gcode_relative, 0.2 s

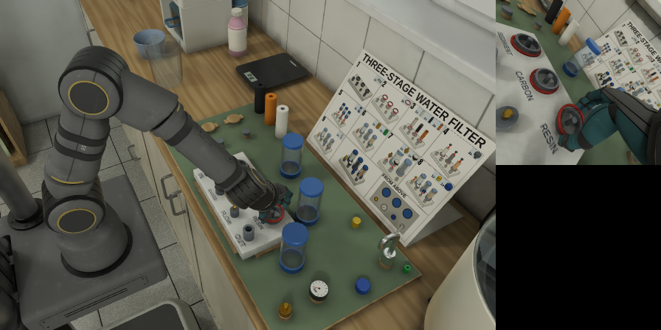R 445 -88 63, 0 -1 -100, 94 34 0, 51, tips 14 8 104, 19 73 105, 4 71 105. Base. Camera 133 -571 822, 32 61 -72, 89 -46 -1

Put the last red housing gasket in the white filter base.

G91 G1 X-0.2 Y0.4 Z-4.8 A0.0 B0.0 C0.0 S36.4
